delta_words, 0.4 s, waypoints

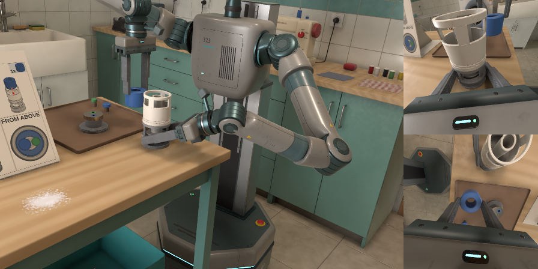R -186 344 1168, 0 100 0, -62 0 -78, 64. L -109 446 1040, -84 41 35, 38 0 92, 83. Base. Camera 473, 3 38 92, 100 -8 0

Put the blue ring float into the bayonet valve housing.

R right 18 up 98 near 27 tipaway 0 close 10 L right 1 tipaway 0 close 10 B500500500
